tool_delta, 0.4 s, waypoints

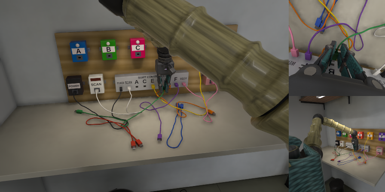R 84 428 957, -2 99 14, -99 0 -13, 16. Base. Camera 527, -1 44 90, 100 3 0

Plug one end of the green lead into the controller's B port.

R502501496500499499484 B500500500
